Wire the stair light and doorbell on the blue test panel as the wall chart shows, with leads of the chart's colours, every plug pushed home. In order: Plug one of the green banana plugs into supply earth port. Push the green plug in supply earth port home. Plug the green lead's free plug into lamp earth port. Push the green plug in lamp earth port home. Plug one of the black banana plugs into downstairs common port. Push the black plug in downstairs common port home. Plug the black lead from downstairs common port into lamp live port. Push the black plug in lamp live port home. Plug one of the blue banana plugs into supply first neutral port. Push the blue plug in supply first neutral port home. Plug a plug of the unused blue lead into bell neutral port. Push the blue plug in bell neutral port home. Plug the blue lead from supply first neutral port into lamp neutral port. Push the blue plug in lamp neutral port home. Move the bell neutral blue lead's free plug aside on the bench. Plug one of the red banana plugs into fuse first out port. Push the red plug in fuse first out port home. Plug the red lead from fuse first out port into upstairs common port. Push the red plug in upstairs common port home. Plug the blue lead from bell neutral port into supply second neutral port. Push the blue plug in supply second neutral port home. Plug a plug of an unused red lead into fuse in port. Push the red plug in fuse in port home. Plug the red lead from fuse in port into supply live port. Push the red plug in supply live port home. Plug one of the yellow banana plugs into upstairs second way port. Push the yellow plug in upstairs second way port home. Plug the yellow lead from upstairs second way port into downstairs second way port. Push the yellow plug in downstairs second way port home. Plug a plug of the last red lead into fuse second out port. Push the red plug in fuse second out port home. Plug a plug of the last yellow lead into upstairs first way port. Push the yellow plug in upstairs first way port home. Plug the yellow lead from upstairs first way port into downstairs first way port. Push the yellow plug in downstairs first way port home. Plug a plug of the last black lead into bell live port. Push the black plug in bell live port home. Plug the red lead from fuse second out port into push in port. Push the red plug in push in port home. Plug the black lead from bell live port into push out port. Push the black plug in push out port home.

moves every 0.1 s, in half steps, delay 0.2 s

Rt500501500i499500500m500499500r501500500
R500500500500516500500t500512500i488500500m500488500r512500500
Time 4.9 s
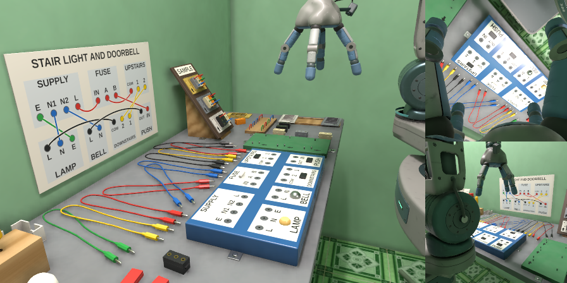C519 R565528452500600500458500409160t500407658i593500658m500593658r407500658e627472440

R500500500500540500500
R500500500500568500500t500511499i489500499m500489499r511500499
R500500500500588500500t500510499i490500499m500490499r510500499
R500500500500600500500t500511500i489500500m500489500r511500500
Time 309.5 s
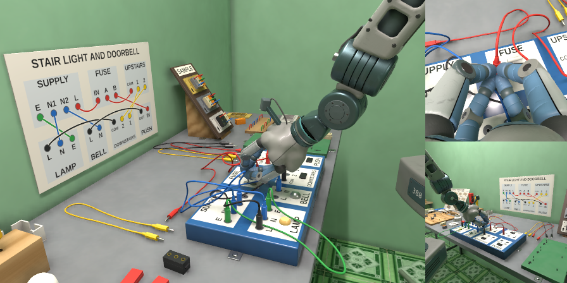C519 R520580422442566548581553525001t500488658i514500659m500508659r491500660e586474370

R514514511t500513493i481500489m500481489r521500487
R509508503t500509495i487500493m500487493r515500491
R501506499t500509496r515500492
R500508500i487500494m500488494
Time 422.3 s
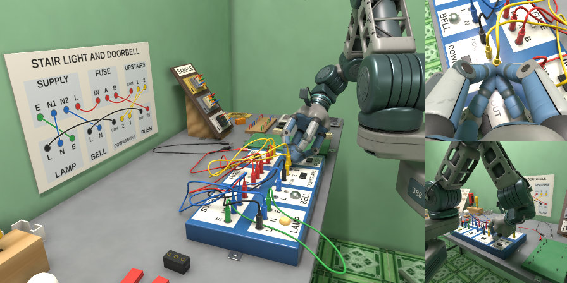C519 R552584448447565446482554582002t500488659i513500659m500509657r491500658e595483450

Rt500538470i448500449m500454454r547500452
R499508501
R499508501i449500449m500456455r546500453
Rt500529479i458500464m500465469r537500467
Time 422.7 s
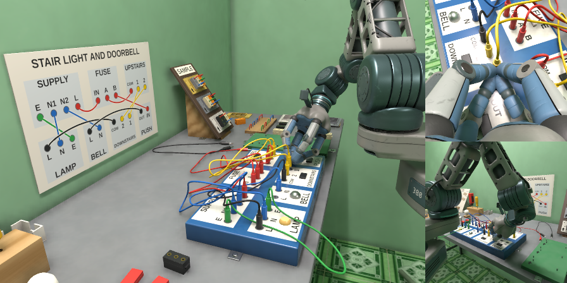C519 R552585448447565446481554582001t500488659i513500659m500508656r492500657e595484451

Rt500510492i482500487m500488491r513500489
Rt500496498i502500497m500507500r493500499
Rt500494499i505500498m500509501r491500500
Rt500494500
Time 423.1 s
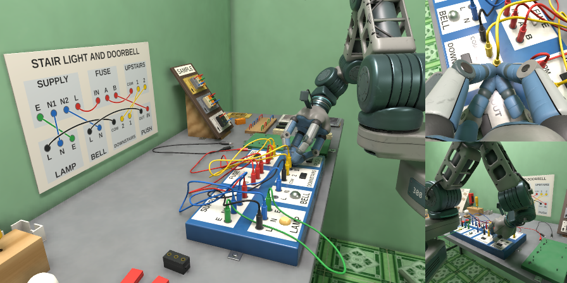C519 R552585448447565446481554582003t500487658i513500658m500509656r491500657e595484451

hold
Rr498500501
R501500499501500499500t500497501i504500501m500504501r496500501
R499498499511496491500
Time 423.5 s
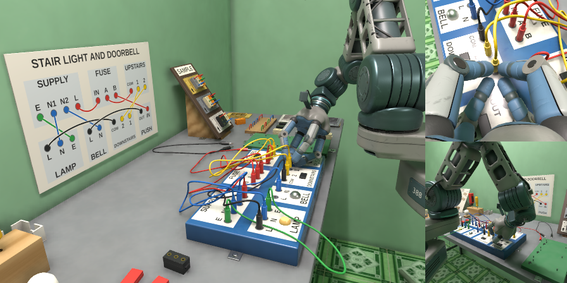C519 R552586448447565446482553583017t500481657i518500657m500517657r483500657e595484451

R496496496519490483500t500497500i504500500m500505500r495500500
R493494493524486478500t500498500
R491494492525486477500t500498500i502500500m500503500
R490494493526486478500
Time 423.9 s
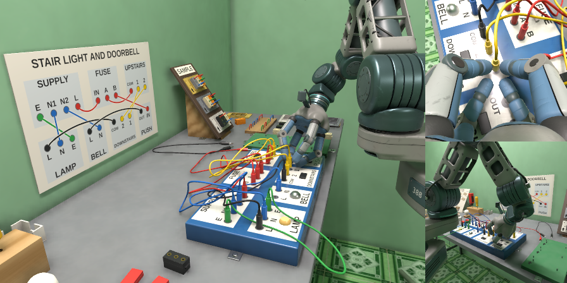C519 R552585448458576451482546587024t500478657i522500657m500521657r479500657e589479442

R490494490526486478500r499500500
R490492490528486480500
R490492490529486481500
R491494489529486481500
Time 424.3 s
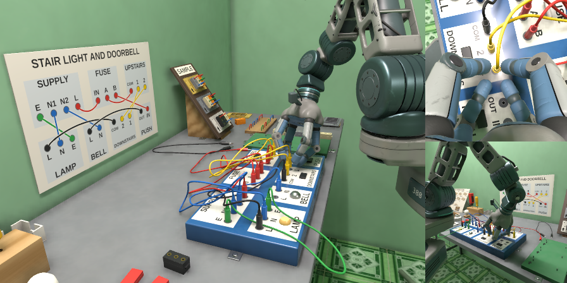C519 R550584446473588462479533592026t500477658i522500658m500523657r477500657e581473425

R491494489528486482500
R491494492528488482500
R493496493528488482500t500501500i499500500r501500500
R494498492529486484500t500507497i489500496m500489496r511500496
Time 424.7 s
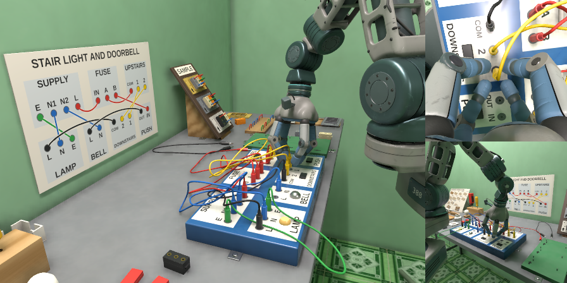C519 R549583445487597480473516595027t500477658i523500658m500523657r477500657e577469410

R496498493528486485500t500503500i498500500m500497500r503500500
R498498496520492491500t500509495i486500493m500486493r514500493
Rt500498501i502500501m500502501r498500501
Rt500498501i504500502m500504502r497500502
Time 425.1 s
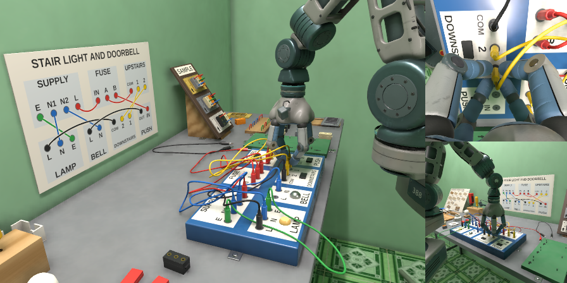C519 R548583444499600499465501594017t500481657i517500656m500517656r483500656e575468399

Rt500499503r494500503
Rt500502501
Rt500504501
Rt500505500
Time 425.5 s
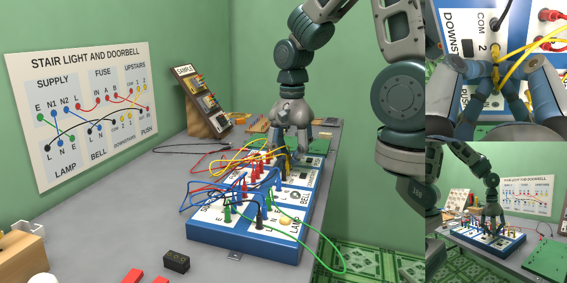C519 R548583444500600501465499594019t500481657i519500657m500519657r481500657e575468399

Rt500505500
Rt500506500
Rt500501499i498500499m500499499r501500499
Rt500513492i478500489m500479489r521500489
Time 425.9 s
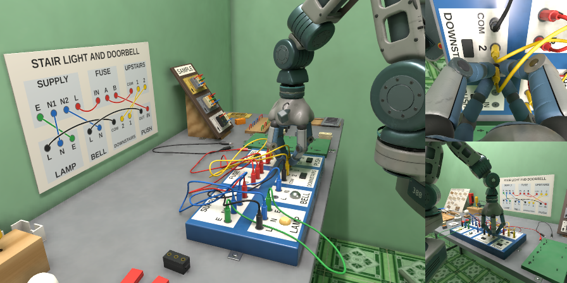C519 R548583444500600500465499594014t500487658i520500658m500520657r480500657e575468399

Rt500525481i461500472m500461472r538500473
Rt500533473i455500459m500455459r545500460
R500500503t500531475i461500464m500457461r540500464
R499504501t500530476i462500465
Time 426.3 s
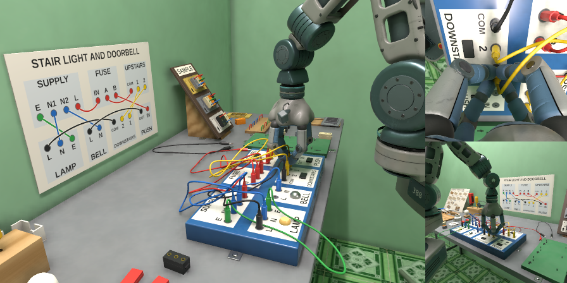C519 R548583444500600500465500594005t500491655i511500653m500514655r487500654e575468399

R499510501i462500466r539500465
R500516500i461500464r540500464
R500522500
R499526501
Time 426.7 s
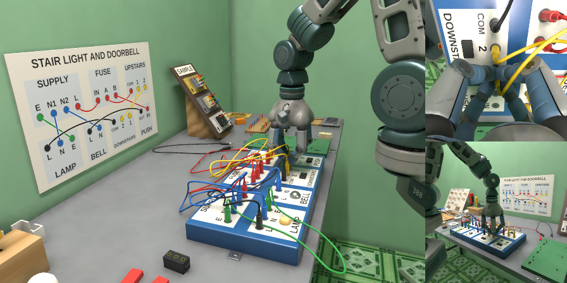C519 R548583444500600501465499594004t500491655i510500653m500514655r488500654e575468399

R499526501
hold
R499520504499500499500
hold
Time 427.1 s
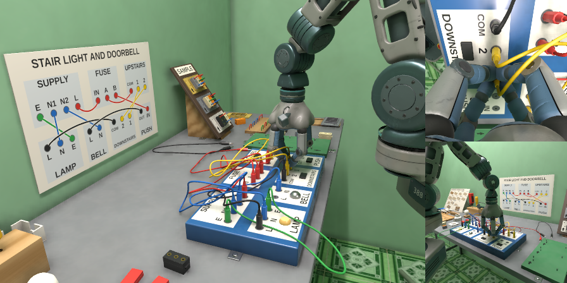C519 R548585444499600501465499594004t500491655i510500653m500514654r488500654e574468400

hold
R499512504t500528478i464500467m500460465r538500467
R499508504t500525481i467500472m500463470r535500472
R499506504t500518488i475500482m500471480r527500481
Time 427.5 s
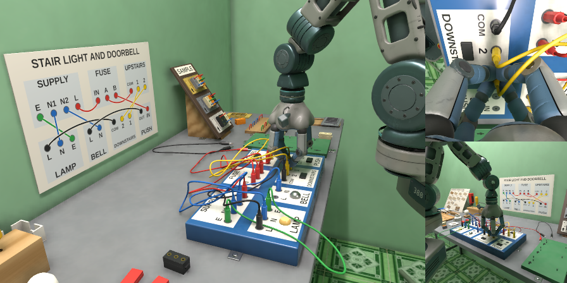C519 R548585444500600501465499594004t500491655i510500653m500514654r488500654e574468400

Rt500503497i493500496m500489495r509500496
Rt500492502i507500503m500504502r495500503
Rt500490502i509500504m500506503r493500504
Rt500490502i510500504m500506503r492500503
R500500500i506500502r495500502
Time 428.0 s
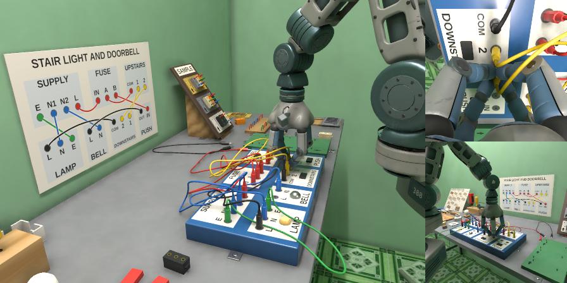C519 R548586444500600500465500594016t500482657i517500656m500517656r483500657e574469401

R501478499t500499501i502500501m500501501r498500501
R500456500i499500500r501500500
R502434504t500502500
R502420510
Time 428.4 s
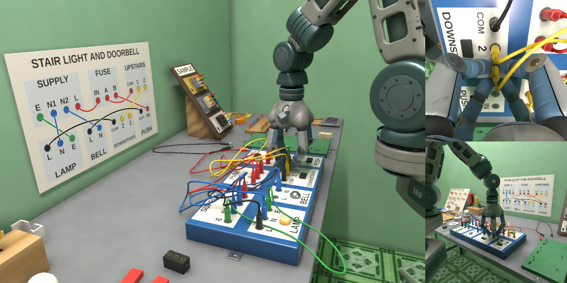C519 R548581444500600500465500594022t500479658i521500658m500520658r480500658e576467398

R501416523
R498422537
R484444557
R469466576
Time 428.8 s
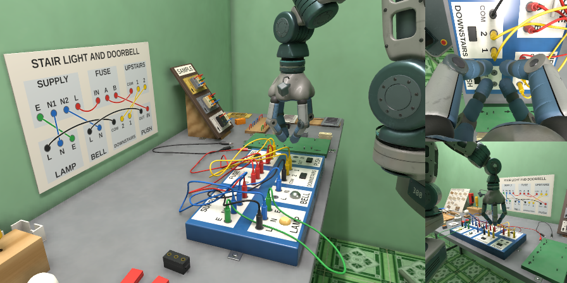C519 R548562450500600501465499594020t500480658i520500657m500520658r480500658e580466393

R458484584500506500500
R454492583500512500500
R454496580500520500500
R452500582501526501500
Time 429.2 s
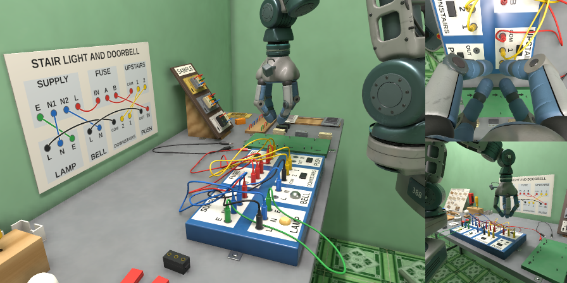C519 R539559467501600500471500596020t500480658i520500657m500520658r480500658e574468406

R451504583501528501500e462536572
R452504582501528501500
R451506580501530501500
R451508583501530501500
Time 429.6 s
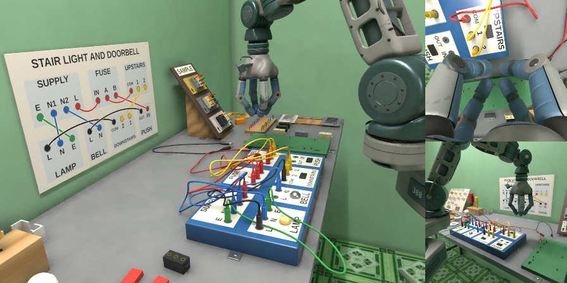C519 R530559482501600500488500599020t500480658i520500657m500520658r480500658e566475423

R452510582501528501500
R452514579501526501500
R452520579501522501500
R456532575501518501500
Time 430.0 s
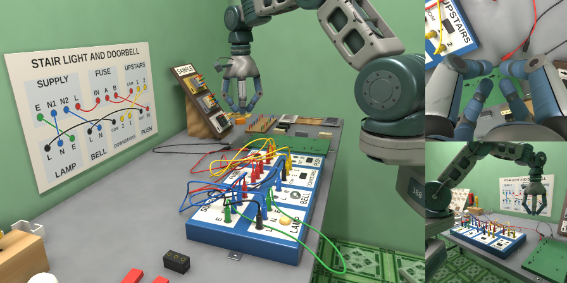C519 R520561499501600500509500600020t500480658i520500657m500520658r480500658e559486440

R467556554
R478576534
R489578517
R495570509
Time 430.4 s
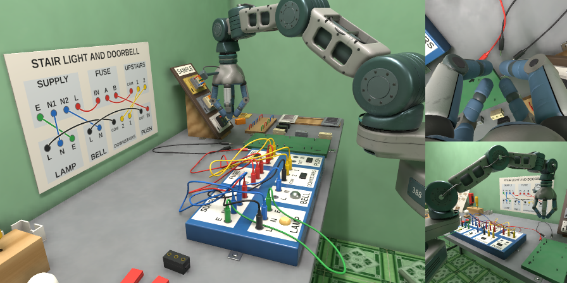C519 R512574512501600500517500598020t500480657i520500657m500520658r480500658e554499453

R500554503
R500538500
R500518500
R500506500
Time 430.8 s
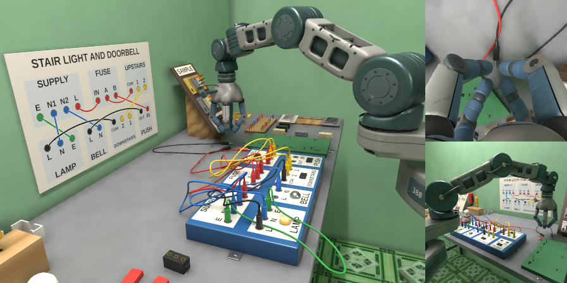C519 R512584512500600500517500599020t500480657i520500657m500520658r480500658e553504454

hold
hold
R503512503504500496500t500498500i502500500m500502500r498500500
R509524505508502488500
R507530504512502481500
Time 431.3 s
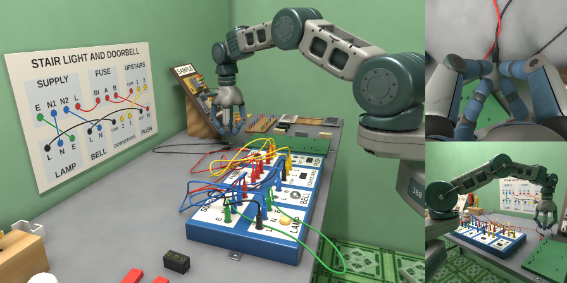C519 R513586513502600502517497598022t500479657i520500657m500520658r480500658e552504454

R506528503516500477500
R507530501516500477500
R507530501512500481500
R504524501
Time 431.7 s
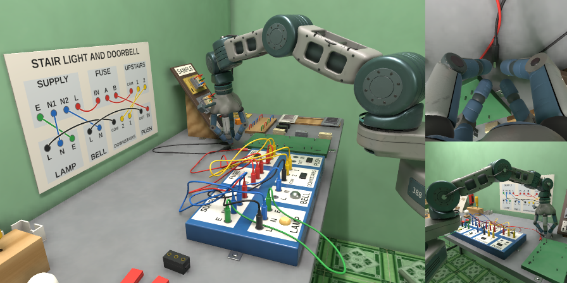C519 R514592514515598511517487598024t500478658i521500657m500521658r479500658e545509452

R501516499
R494506494501500499500
R488502492
R484500490
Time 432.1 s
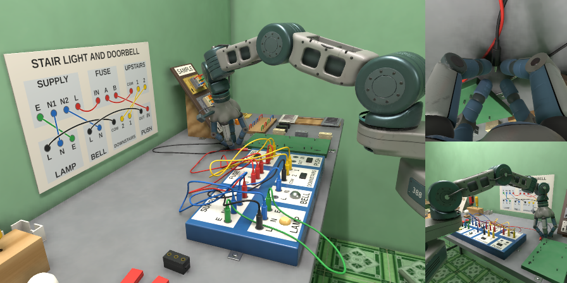C519 R515595514520597514516483597024t500478658i521500657m500521658r479500658e543513452

R486500489
R484500488
R487500490
hold
